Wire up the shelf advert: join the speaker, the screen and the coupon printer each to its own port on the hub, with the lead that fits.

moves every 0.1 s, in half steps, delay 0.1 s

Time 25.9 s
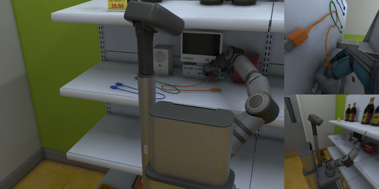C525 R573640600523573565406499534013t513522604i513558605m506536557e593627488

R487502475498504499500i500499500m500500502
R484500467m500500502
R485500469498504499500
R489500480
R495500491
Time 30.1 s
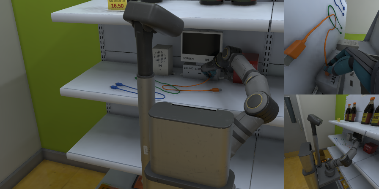C525 R571640596525574563407500537000t517531605i515544606m506538553e592625485

R510508517
R509506515
R507506510
R506506505
R504506500
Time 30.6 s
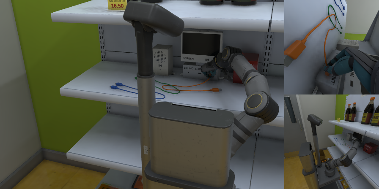C525 R571640596525573563407500537000t517530605i515544606m506538553e592625485

R503504497
R502504496
hold
R503502499
hold
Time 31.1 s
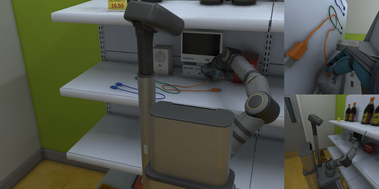C525 R571640596526573563407500537000t515531605i515544606m506538553e592625483

hold
Rt500517494
R504502502t499509496i501490495m500499502
Rt499497499i499506499m500500505
R503500503t498489500i498515500m500498507
Rt498487500i498515499m500499507
R500496500t498487500i498515499m500500502
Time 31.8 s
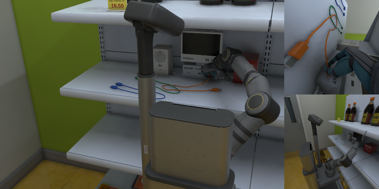C525 R571640596526573563407500537005t514526604i514552605m506536559e592625483

R498492495t499494500i499506499m499500502
R496486489t500499500i500501500m499501502
R492480474497510503500i500498501
R489476462494520504500
R488474453488538508500
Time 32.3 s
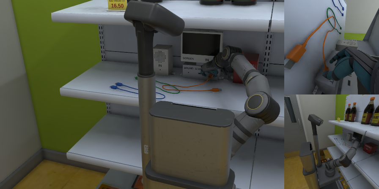C525 R570638593527574562408500540018t512519604i513561605m505537562e591624482

R490476454483550510500
R494480460481558513500
R498486466483560514500
R503490473484560517500
R506494476486560518500
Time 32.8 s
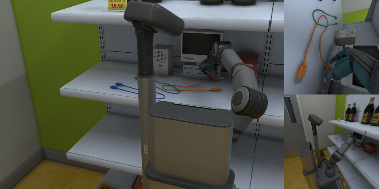C525 R569633583540583539431499572017t512519604i513560606m505537562e577614472

R509496480487560518500
R511498481489560519500e455484502
R511500481491560520500e463488503
R513502480493560521500e470490504
R513506480494554519500
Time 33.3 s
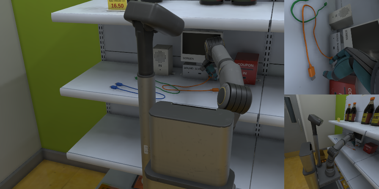C525 R571633577539591512471500596017t512519604i513560606m505537562e565609471

R511508481497544516500
R507508484500532511500
R507508485499520506500
R504504491498510504500
R503502497499504502500
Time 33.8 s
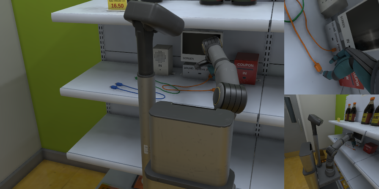C525 R573635573531595501498500600017t512519604i513560606m505537562e561608470

hold
hold
hold
R500504500500500491500
R497506501499502482500
R494512504501502470500
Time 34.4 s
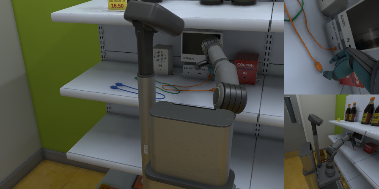C525 R573636573533594500500500600017t512519604i513560606m505537562e561608470

R491516505500502461500
R491524505498502455500
R491528505498504455500
R493530506499504462500
R496528505500502471500
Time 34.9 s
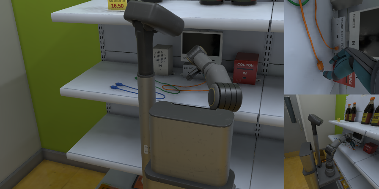C525 R572640573560580499502500600017t512519604i513560606m505537562e557607470

R501530503499500482500
R505530502t500502500i500496500
R506524501t500504500i500494500
R504516500i500494500
R503510499t500504500i500494500
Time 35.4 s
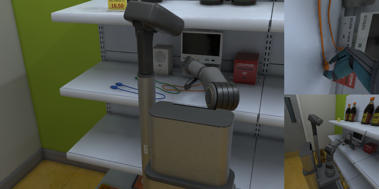C525 R572646574568573498502500600013t513521604i513557606m505537562e555607471

Rt500504500i500494500
R502502501i501494500
Rt500504500i501493500
Rt501502499i501495498
R502498501t501508498i501491497m500500498
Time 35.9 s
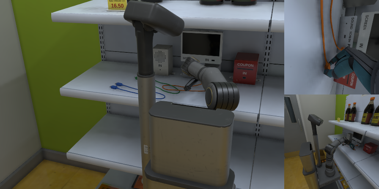C525 R572646574568573498502500600007t513524605i513551607m505537563e555607471

R502492501t501513496i502487494m500500497
R502482501t501514496
R500466500t501515495i502487495m500500497
R500454500
R500462500m500500497
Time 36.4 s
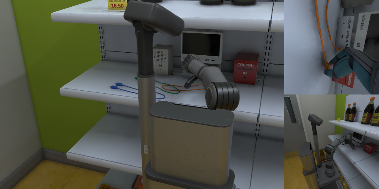C525 R572643574568573498502500600006t513525604i513549605m505537559e555607471

R502480501t501513496
hold
Rm500500498
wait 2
R505496498493496501500t501514496m500500498
R511494496485490500500
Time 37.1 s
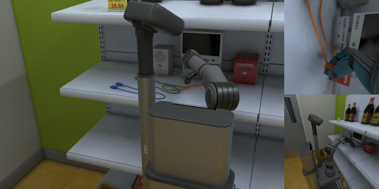C525 R572639574568573498502500600006t513525604i513549605m505537556e555607471

R520490489472476498500e514502502
R530490487466462498500t502514496m500500498e523504497
R539490482467450496500e534508487
R547494484472444494500e540512479
R550496485479438493500
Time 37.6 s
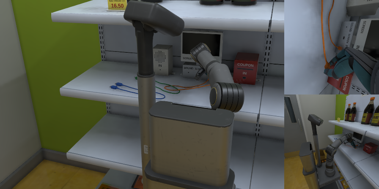C525 R578637571570571500478521595006t513525604i513549605m505538553e559608471

R554498487485436493500
R557500490493434497500
R558502493498434499500
R560504498503434503500
R562506504507436508500e604562494
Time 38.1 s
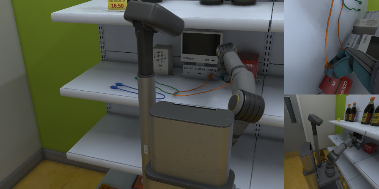C525 R589637570565570529437529572006t513525604i513549605m505538553e572613464

R565508512512438516500
R563512520516444523500
R554514526516458527500
R542512530516472529500
R526508525513486525500
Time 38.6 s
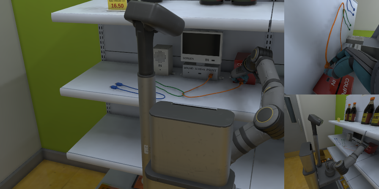C525 R602639574536573558410512541006t514525604i513550605m505538553e594628466

R516506518509494519500
R508504510
hold
hold
R500498500500500500500
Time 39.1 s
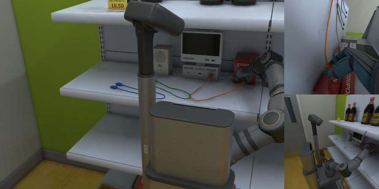C525 R604640577526573563407500538006t514525604i513550605m505538553e600634470

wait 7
R501498503
R502498505
R502498510
R504500511t500514496
R503500512
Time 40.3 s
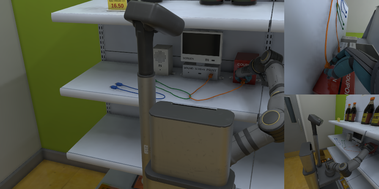C525 R604640578526573563407500538006t514525604i513550605m505538553e600634471

R505500513
R505498513
R506500511
R504500511
R506500511
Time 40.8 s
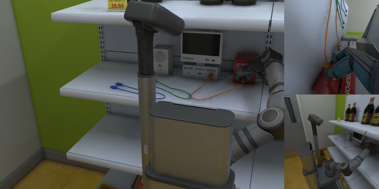C525 R605640581526573563407500538006t513525604i513550605m505538553e600634474

R505498513
R505500513
R506500511
R505500509
hold
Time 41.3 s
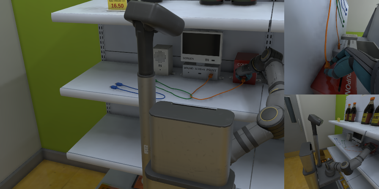C525 R606640583526573563407500538006t513525604i513550605m505538553e600634477

R502500505
hold
hold
hold
R503500503500496500500t501520493i504480492
R508500506500490500500t503530486i506471484m500500501
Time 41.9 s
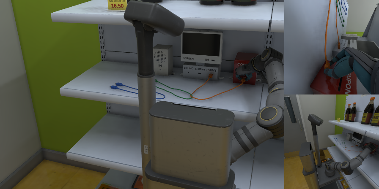C525 R606640584526573563407500538006t513525604i513550605m505538553e600634478

R511502509500486500500t503532484i507469482
R512504512500486500500t503532484i507468482m501500500
R509504513500488500500m500500499
R509504513500492500500
R511504516500494500500
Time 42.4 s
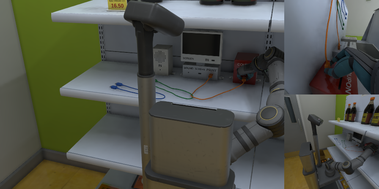C525 R607640585520573565404500529004t514527604i513550606m506537553e601636482

R512504518
R512504518t501529486i507467481
R511506516500498500500
R508506510
R508504510
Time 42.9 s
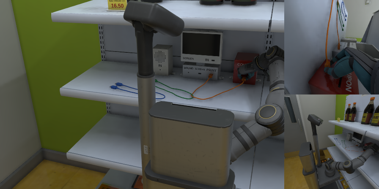C525 R608640586518574565403500526003t516528603i513551606m505537553e601637485

R507502510500504500500
R504502506500508500500
R500502500500512500500t499528486i507466480
R497502497503512499500
R496502494503512499500
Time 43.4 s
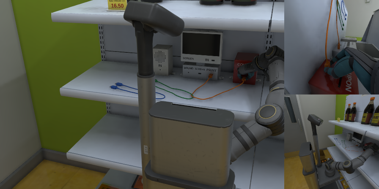C525 R608640586519574565404500529003t515528603i513551606m505537553e601636484

R496502494500510500500
hold
R497500497
hold
hold
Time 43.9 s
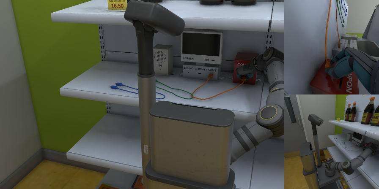C525 R608640585524573564406500535004t512528603i513551606m505537552e601635480

R498498499t502521492i505474488
Rt500506498i501492497
R500498500t500499500i500501500
Rt500499500i500502500
Rt500499500i500502500
R499496497t500498500i500502500
R498492495t500494499i499506499m500500502
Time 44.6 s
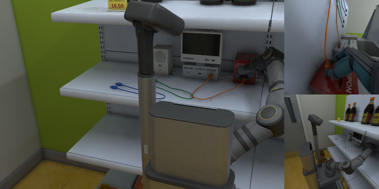C525 R608640585523573564406500535008t512525604i513553606m505537552e601635481

R493488490499500502500t501492500i500507499m500499504
R483484488500506511500t501495500i500505499m500499507
R471480487499514522500t501500501i500501500m500500504
R451476487493528534500i500498500m500500505
R433476492488538541500m500500502
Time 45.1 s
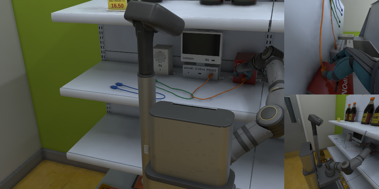C525 R604637583521575562408493540016t513519604i513559605m505537558e600634478

R420478497484546545500m500500502
R415482504482548545500m500500502
R413484509482550545500
R411488513483550543500m500500502
R412490515485552544500
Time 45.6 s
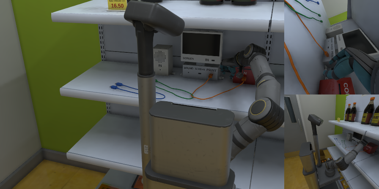C525 R586633582513588545434473571014t513521604i513558605m505536561e591624471

R411492517485552544500
R410494519487550544500
R409496518489550543500
R408498520493550545500
R408500520495552546500
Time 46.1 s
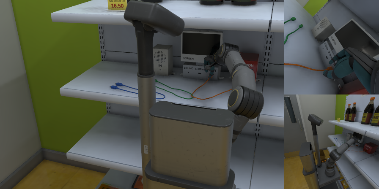C525 R565631585498594534477467592014t513521604i513558605m505536562e573612470

R407502522497550547500
R407504522499550546500
R406504524501550547500
R404506523501552547500
R402508522503550547500
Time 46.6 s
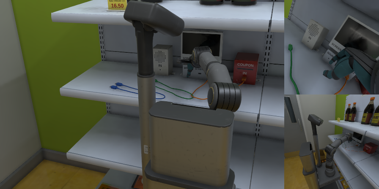C525 R544632590479591536525469592014t513521604i513558605m505536562e557607471

R401510521506550546500
R401512521505550548500
R402514522503548547500
R413516518499540546500
R428516514496530538500
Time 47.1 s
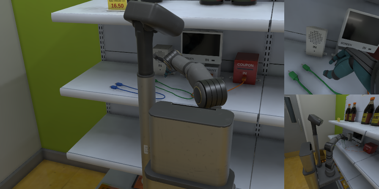C525 R521635595464580549566484574014t513521604i513558605m505536562e547606476

R449512510493520530500
R466508507494512519500
R483504503
R495502502498502505500
hold
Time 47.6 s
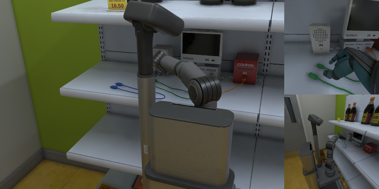C525 R511637597457575551576499565014t513521604i513558605m505536562e544606482

hold
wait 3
R503498499
R504498500
hold
hold
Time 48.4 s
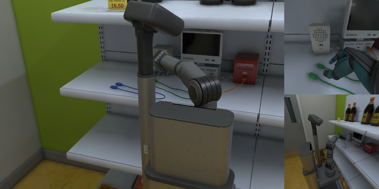C525 R511637597457575551576500565014t513521604i513558605m505536562e544606482

hold
R498508519
R492518538
R488530556
R488532556502502501500
R490534542
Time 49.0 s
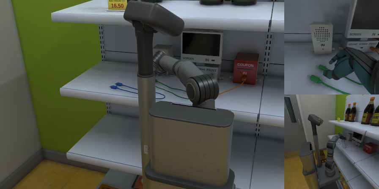C525 R510639602457575550576500565014t513521604i513558605m505536562e542607488

R495532522t500503500i500498500
R497524507t500505500i500495500
R501516503t500505500
R502508501t500504500i500495500
R502504501t500504500i501495500
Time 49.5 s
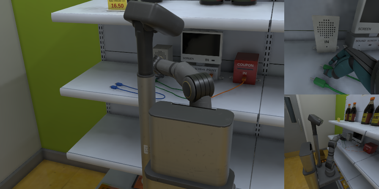C525 R508646608457574551577500564008t513524605i513554605m505536562e541608493

Rt500504500i501495500
Rt500504500i501495500
Rt500502499i500498499
Rt500507498i500493498m500500499
R502492501t501512496i502488496m500500497
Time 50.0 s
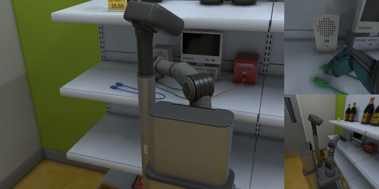C525 R508646608457574551577500564003t513527605i513550606m505536562e541608493

R503482499t501513495i502487495
R503464499t501514495i502486495m500500497
R503454499m500500497
R502462501
Rm500500497
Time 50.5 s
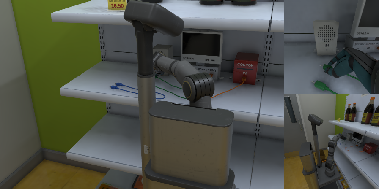C525 R508640608457574551577500564002t513529604i513549605m505537558e541608493

hold
hold
R500494491496506505500t502514496m500500498
R497490483493514510500
R495488478487528520500
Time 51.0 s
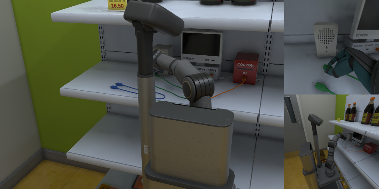C525 R508638607457574551578502563002t513529604i513549605m505537555e541608493

R494490480482538529500m500501498
R497492488480546535500
R501494494481548537500
R504498500482550540500
R506502505486550542500
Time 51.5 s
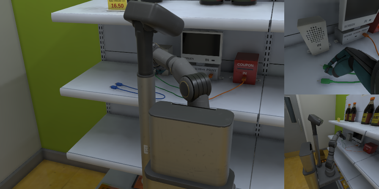C525 R507637604456571555589528535002t513529604i513549605m505538553e539609496

R508504510489550543500
R509504513494550543500
R511506516497550545500e489510519
R512508518500550544500
R512510523505550544500
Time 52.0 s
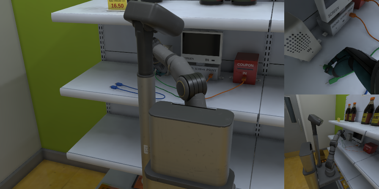C525 R509637607458560568581559498002t513529604i513549606m505538553e537611503

R515510526507548543500
R515514531510544537500
R517512532508536530500
R515512531508524521500
R514510528505514513500
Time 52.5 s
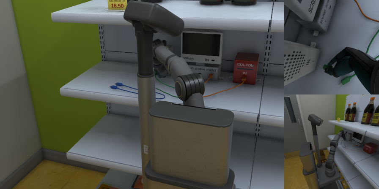C525 R512640614468545583557580478002t513529604i513549606m505538553e535613506

R510506517
hold
hold
hold
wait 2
R502498501500502500500
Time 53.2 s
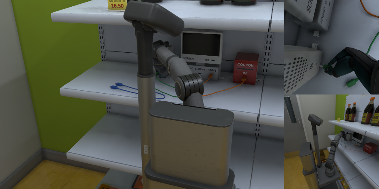C525 R513641617470543585552582478002t513529604i513549606m505538553e535614508

hold
hold
R503498503
R504498506
R507500510
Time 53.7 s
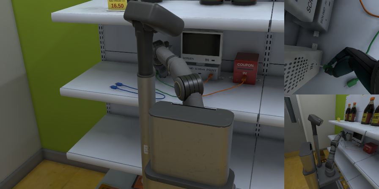C525 R513641617471543586552582477002t513529604i513549606m505538553e535614508

R507500510
R507500510
R507498510
R507498510
R507500510
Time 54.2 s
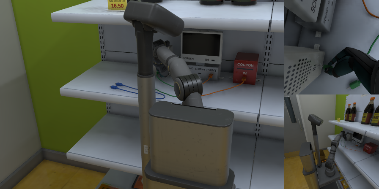C525 R514641619471543586552582477002t513529604i513549606m505538553e535615510

R504500511
R505500509
hold
hold
hold
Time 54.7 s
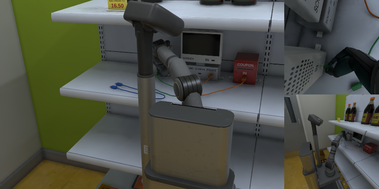C525 R514641620471543585552582477002t512529604i513549606m505538553e535616512

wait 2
R502498505t504518493i503481492
R502498510497504503500t506528486i506472484
R503498512494506504500t506531483i506469481
R504498515492506503500t507531484i502468480
R502498514495504502500
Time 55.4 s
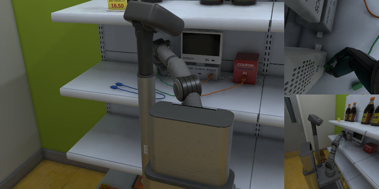C525 R515641621472544585551582475000t510530604i515549605m505538553e534618514

R504500515497504503500t510531484i506469482
R505502518t510532483
R506502520
R506502520500500500500
R504502520498502499500
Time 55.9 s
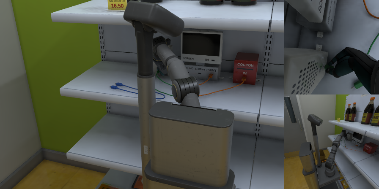C525 R515640623473546584549582471000t509531604i513549605m505538553e533621518

R502502514497502501500t507531483i507468481
R503502512500500500500
R504502511503498499500
R502502505505496498500
R502504501507496499500
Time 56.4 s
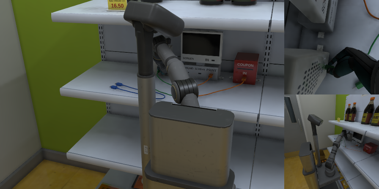C525 R516640624473547584549582470000t508531603i513549605m505538553e533623520

R500504496507496499500
R499504493506496496500
R499504493503496497500
hold
hold
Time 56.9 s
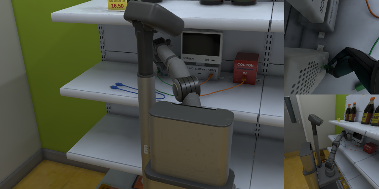C525 R515640623472544585551582475000t510530604i514548605m505538553e534619516

hold
R499500497t504522491i504479490
Rt501505498i501495498
R500500500t500499500i500501500
Rt500499500i500502500
R501498498t500499500i500502500
